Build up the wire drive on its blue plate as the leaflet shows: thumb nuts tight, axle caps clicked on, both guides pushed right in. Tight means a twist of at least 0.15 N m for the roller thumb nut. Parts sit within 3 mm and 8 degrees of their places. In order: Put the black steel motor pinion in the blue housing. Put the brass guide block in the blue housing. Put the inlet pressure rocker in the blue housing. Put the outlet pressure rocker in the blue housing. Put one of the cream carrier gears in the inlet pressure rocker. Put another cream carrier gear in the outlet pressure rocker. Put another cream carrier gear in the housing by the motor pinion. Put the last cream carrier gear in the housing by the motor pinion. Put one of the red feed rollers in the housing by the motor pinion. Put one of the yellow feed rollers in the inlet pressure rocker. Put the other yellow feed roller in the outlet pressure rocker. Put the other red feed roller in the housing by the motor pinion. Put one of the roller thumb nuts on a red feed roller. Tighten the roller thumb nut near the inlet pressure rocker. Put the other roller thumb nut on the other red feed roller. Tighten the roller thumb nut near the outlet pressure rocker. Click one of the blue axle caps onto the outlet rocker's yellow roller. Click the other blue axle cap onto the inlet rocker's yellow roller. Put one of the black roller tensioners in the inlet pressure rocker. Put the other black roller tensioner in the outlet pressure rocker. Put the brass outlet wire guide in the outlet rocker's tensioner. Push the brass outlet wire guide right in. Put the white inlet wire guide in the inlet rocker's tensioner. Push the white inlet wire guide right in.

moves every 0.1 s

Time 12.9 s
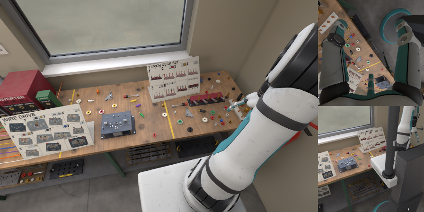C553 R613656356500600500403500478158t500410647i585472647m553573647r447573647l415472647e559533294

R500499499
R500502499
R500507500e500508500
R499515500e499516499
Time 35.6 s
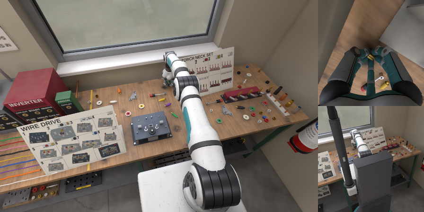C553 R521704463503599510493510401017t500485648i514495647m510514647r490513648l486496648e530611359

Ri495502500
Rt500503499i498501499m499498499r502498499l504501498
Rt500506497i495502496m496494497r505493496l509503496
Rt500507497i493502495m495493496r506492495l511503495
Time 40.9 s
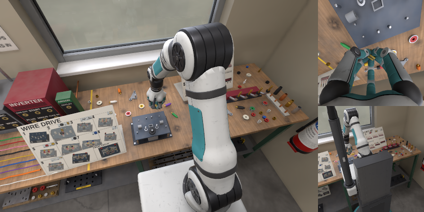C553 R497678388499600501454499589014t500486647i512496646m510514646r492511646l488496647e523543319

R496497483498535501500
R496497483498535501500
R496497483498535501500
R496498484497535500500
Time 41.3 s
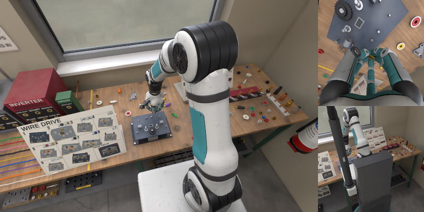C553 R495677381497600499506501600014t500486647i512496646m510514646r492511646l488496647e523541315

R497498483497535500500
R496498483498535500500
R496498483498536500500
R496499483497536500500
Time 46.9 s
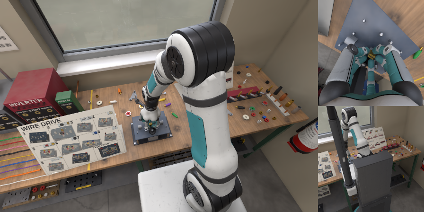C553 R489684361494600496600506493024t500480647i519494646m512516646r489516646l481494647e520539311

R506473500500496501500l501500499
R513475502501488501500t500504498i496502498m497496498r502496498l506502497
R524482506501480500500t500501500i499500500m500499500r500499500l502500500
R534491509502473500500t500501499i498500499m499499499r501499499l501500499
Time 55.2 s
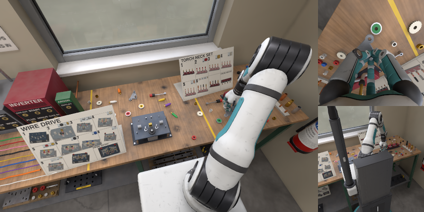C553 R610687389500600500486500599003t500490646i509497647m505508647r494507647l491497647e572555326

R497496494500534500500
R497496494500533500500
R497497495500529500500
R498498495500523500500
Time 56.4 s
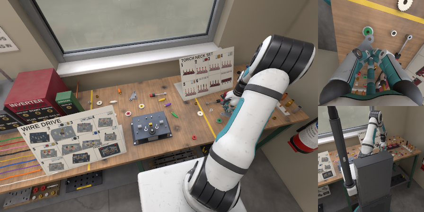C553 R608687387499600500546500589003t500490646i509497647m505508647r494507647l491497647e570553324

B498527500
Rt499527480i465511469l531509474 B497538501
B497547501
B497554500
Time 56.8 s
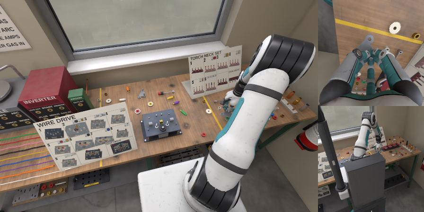C553 R608686387500600500546500589003t500490646i509497647m505508647r494507647l491497647e573552325

B496559500
B496562501
B496563501
B496562501
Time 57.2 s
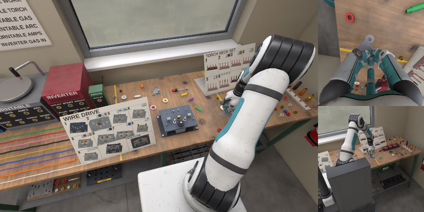C553 R608686387500600500546500589003t500490646i509497647m505508647r494507647l491497647e571553324

B496559501
B497554501
Rt499527480i465510469m481469469r523470468l530509475 B497547500
B497539500
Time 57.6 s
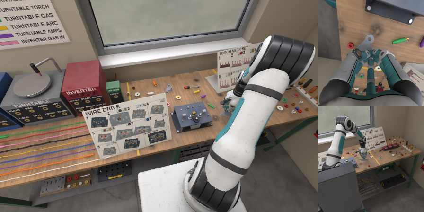C553 R609686387500600500546500589003t500490646i509497647m506508647r494507647l491497647e572553324

Rt499527479 B498529500
B499518501
B500507501
hold
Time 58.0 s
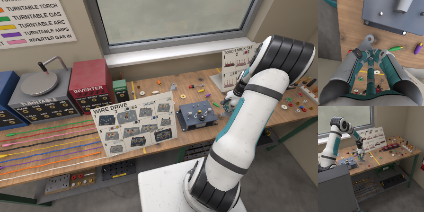C553 R609686387500600500546500589003t500490646i509497647m506507647r494507647l491497647e572553325

hold
hold
Rt499527479m479470469l530508476
hold
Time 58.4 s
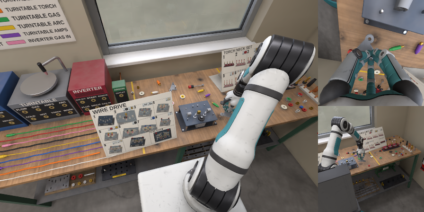C553 R608686387500600500546500589003t500490646i509497647m506507647r494507647l491497647e571553324

hold
Rt499527479
Rt499527479
Rt499527479r523470467
R499497499500502500500t499527479i465510469
R498490499500509500500t499527479
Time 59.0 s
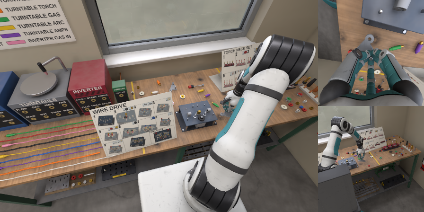C553 R608686387500600500549500587003t500490646i509497647m506508647r494507647l491497647e571552324

R495482499500518500500t499527479l529508477
R489477498500525500500t499527479
R483477498500530501500t499527479
R478480498500532501500t499527479
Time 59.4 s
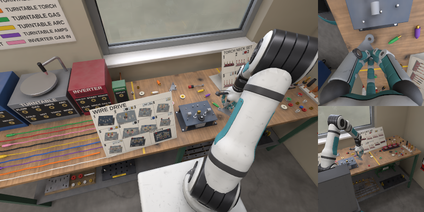C553 R603677387499600501579500561003t500490646i509497647m506507647r494507647l491497647e567547320

R474484498500532501500t499528479
R471487498500533501500t499528479
R470490498500533501500t499528479
R470492498500533501500t498528478
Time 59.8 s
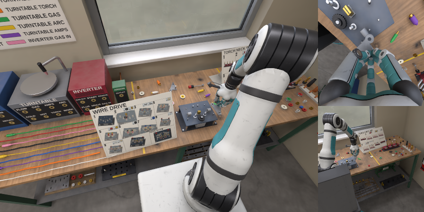C553 R590672387499600501599501515003t500490646i509497647m506508647r494507647l491497647e560543316

R470494498500533501500t498528479i465509469
R469495498500533501500t498528479
R469497498499533501500t498528479l528508478
R469497498499533502500t498528478
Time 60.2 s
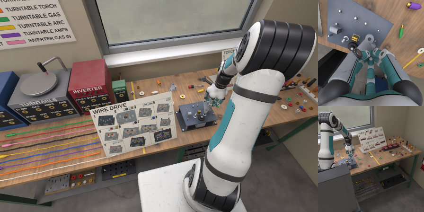C553 R576670386498600501594502465003t500490646i509497647m506507647r494507647l491497647e554540314

R469498498500533502500t498528478
R470499498500533501500t498528478
R470499499500533501500t498528478
R470502498500532502500t498528478
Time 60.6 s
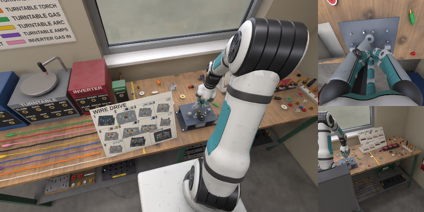C553 R563670386498600502565503424003t500490646i509497647m506507647r494507647l491497647e549538312

R473505498500530502500t498528478
R479508498499527501500t498528478
R486510499499522501500t498528478
R494507499500512501500t498528478i464509469
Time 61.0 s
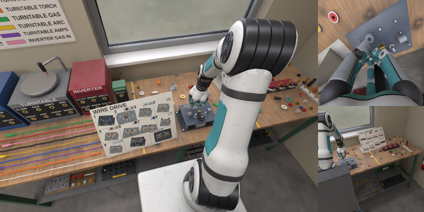C553 R554675386497600502533503406003t500490646i509497647m506507647r494507647l491497647e546539314

Rt498528478l528507479
Rt498528478
Rt498528478
Rt498528478l528508479
Rt498528478
Rt498528478
R501499499t498528478
Rt498528478
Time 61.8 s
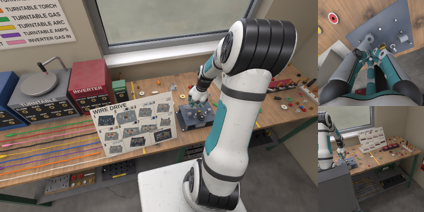C553 R554675386497600502533503405003t500490646i509497647m506507647r494507647l491496647e546539314

Rt498528478
Rt498528478l527508479
Rt498528477
R501503500t498528477
R501509500500500499500t498528477
R500512500t498528478
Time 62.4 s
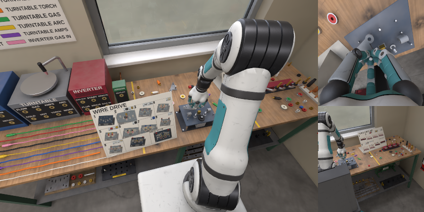C553 R555676386497600502532503405003t500490646i509497647m506507647r494507647l491497647e546540316

R500512500500500499500t498528478
R501508499t498528478r524470466
Rt498528478i464509468
Rt498528478l527508480
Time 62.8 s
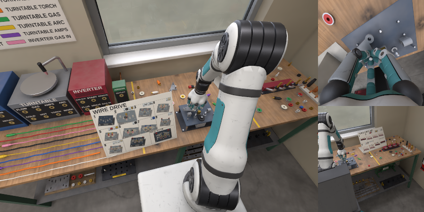C553 R555681386498600502533502405003t500490646i509497647m506507647r494507647l491497647e546541318

R500499499t498528478
Rt498528478
Rt498528478
R500500499499500499500t498528478
Rt498528478
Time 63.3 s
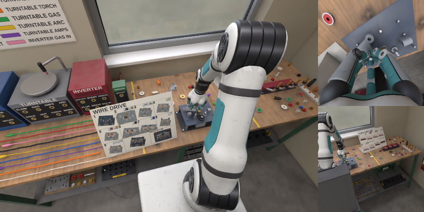C553 R554681386499600501532502405003t500490646i509497647m506507646r494507647l491497647e546541319

R501501499t498528478l527507480
R501501499t498529478
R500502499t498529478
R500502499t498529478
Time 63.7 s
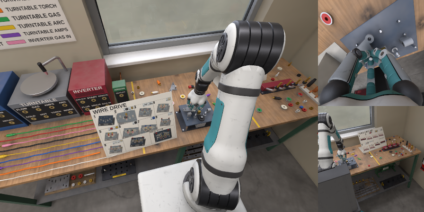C553 R554682386499600501532501405003t500490646i509496647m506507646r494507647l491496647e546542320

R501503499t498529477
R501503499t498529477
R500503499t498529477
R500503499t498529477
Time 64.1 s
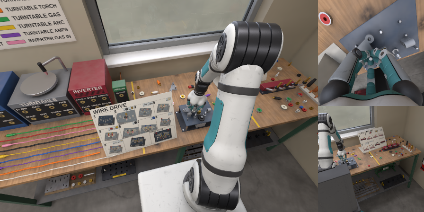C553 R555683386499600501532501405003t500490646i509496647m506507646r494507647l491496647e546543321

R500503499t498529477l526508480
R501502499t499516490i480505486m489483487r514483485l514504491
Rt500500501i499500500m500499500r500499500l501500500
Rt500499500i501500500m500501500r500501500l499500500
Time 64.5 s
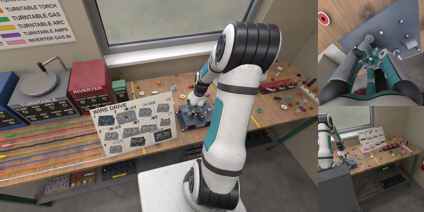C553 R555685386499600501532501405004t500489647i510496647m506508647r494507647l490496648e546543322

hold
Rt500500499m500500499r500500499l500500499
Rt500500499i500500499m500500499r500500499l500500499
Rt500496499i504499499m503503499r497503499l496498499
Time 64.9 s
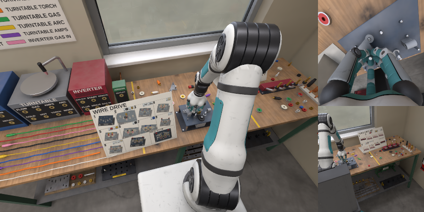C553 R555685386499600501532501405008t500487647i512496648m507509647r493509647l488496648e546543321

Rt500495499i505499499m503504499r497505499l495498499
R500499499t500497500i503499500r498504500l497499500
Rt500500501i501500500m501502500r499502500l499500500
Rt500501500
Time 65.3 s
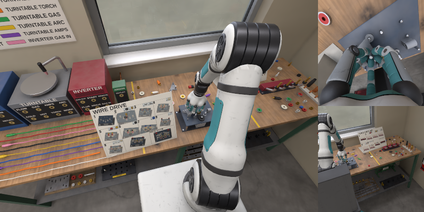C553 R554685386499600501532501405017t500483647i515495647m510513646r490513646l484494647e546543321

Rt500501500
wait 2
R501487499
R500475500500498500500t500498500i502500500m501501501r499502501l498500500
R498476505500491500500
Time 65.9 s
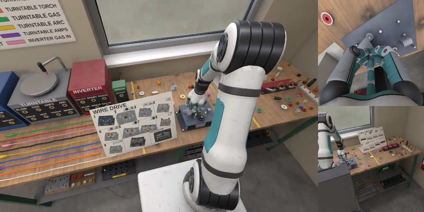C553 R555681386499600501533501406016t500484647i515495647m510513646r490513646l484494647e546541318

R496483513500483500500m501501500r499501500
R493492523499476499500
R490499530500470499500
R489504533500468500500
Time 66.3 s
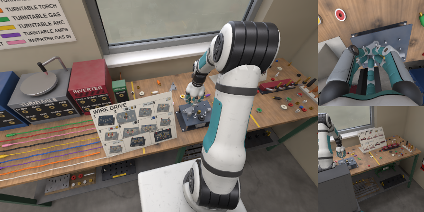C553 R551675396500600500564500423019t500482647i517495647m511514646r489514646l483494647e544543322

R490505534500467500500
R489506533501466500500
R489506533501466500500
R489507533500467500500
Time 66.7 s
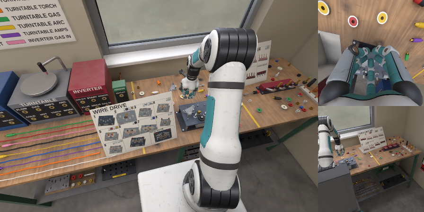C553 R547678409500600500591500459020t500482647i517495647m511514646r489514646l483494647e542551332

R490508533500467500500
R490508533501466500500
R489507533501466501500
R489507533501466500500
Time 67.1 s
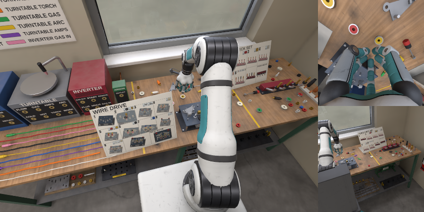C553 R542682424500600500600500510020t500482647i517495647m511514646r489514646l483494647e540562342

R490508533501466500500
R490509533500467500500
R490510533500467500500
R490511531501467500500
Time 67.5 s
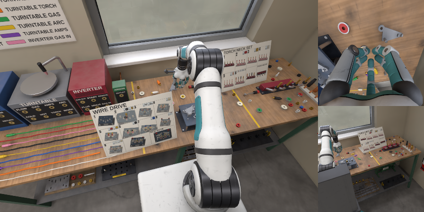C553 R537686441500600499578500563020t500482647i517495647m511514646r489514646l483494647e538577351

R491512529501468500500
R493513522501473500500
R496514514501479500500
R498508507501488500500
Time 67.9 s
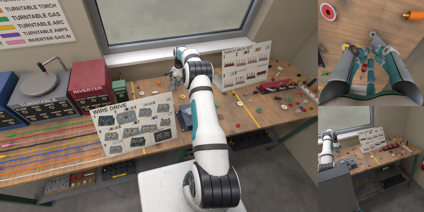C553 R534692451500600500548500587020t500482647i517495647m511514646r489514646l483494647e537592356

hold
hold
hold
R501510499
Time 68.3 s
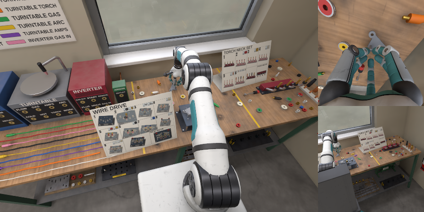C553 R534693453500600501542499591020t500482647i517495647m511514646r489514646l483494647e537594357

R501521499
R501524498499500500500
R500519499
R500510499
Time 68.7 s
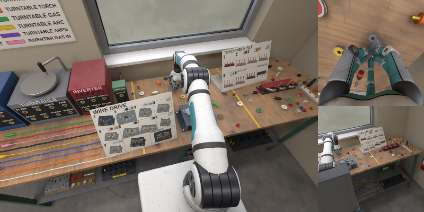C553 R534703452500600500542500591020t500482647i517495647m511514646r489514646l483494647e537601358

hold
R501498499
Rt500502500i498500500m499499500r501499500l502501500
Rt500505500i495501500m497497500r503497500l505502500
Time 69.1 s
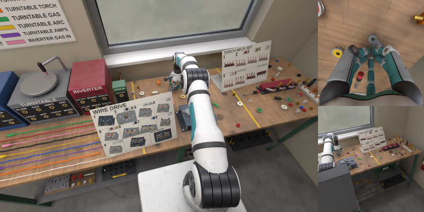C553 R534704452500600500542500591019t500482647i517495647m511514646r489514646l483495647e537601358

Rt500505500l505502500
Rt500505500i495502500m497496500r503496500l506502499
Rt500505500i495502500m497496500r503496500l506502499
Rt500505500i495502500m497496500r503496500l506502500
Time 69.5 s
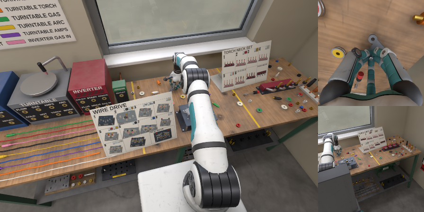C553 R534704452500600500542500591009t500488647i512496647m508511647r493511647l488497647e537601358

Rt500501500i494502500m497495500r503495500l504501500
Rt500506496i492502495m496494495r504494495l508502495
Rt500516489i478506484m487482485r513483485l521507484
Rt500525482i468510471m481474473r519474473l532510472
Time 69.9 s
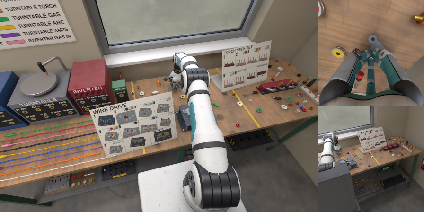C553 R534704452500600500542500591006t500489647i510497648m507509647r494509647l490497647e537601358

Rt500526481i466511469m480472470r520472471l534511469
Rt500525482m480472471l533510470
Ri467510471
hold
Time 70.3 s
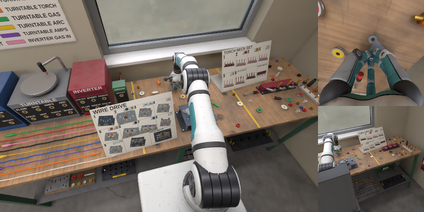C553 R534704452500600500542500591003t500491646i509498647m505509646r494508646l491497646e537601358

Rl533510471
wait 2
R500486499
R501473498500501501500
R503464494500505501500
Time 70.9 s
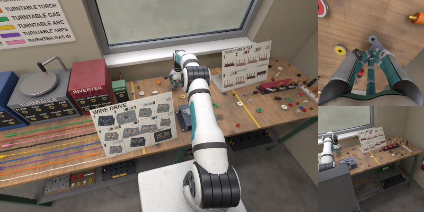C553 R534698452500600500543500590003t500491646i509498647m505509646r494508646l491497646e537597357

R507463487500509500500
R514468475501515499500
R521476464501521500500
R524481459500524500500
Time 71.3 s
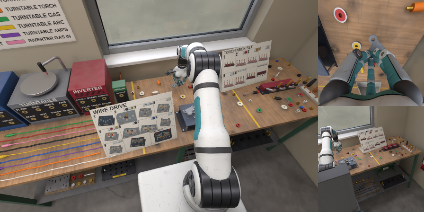C553 R540685442500600501562499578003t500491646i509498647m505509646r494508646l491497646e540576350

R525483457500525500500
R526485456500525500500m482471471r520473472
R526486456501525500500
R526487456501525500500
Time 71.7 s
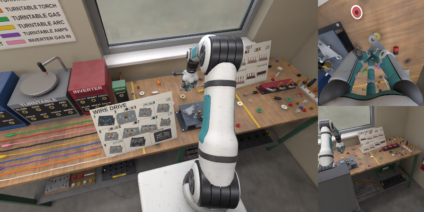C553 R550678424501600503587498549003t500491646i510498647m506508646r495508646l491497646e544558338

R525487456500525500500
R525487456500524500500
R526488456501524500500
R525491457501524500500
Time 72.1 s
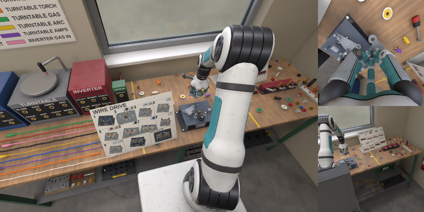C553 R560674407501600504598498518003t500491646i510498647m506508646r495508646l491497646e548546324

R524495459500523500500
R519502468500519500500
R512508479500514500500
R506507489500507500500
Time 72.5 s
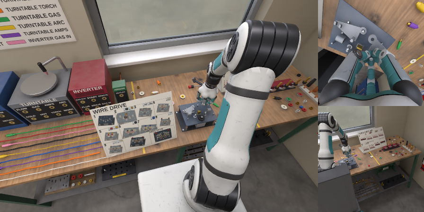C553 R569674391502600504599499484003t500491646i509497647m506508646r495508646l491497646e550541317

R502502496500502500500
hold
hold
R500505499499500500500
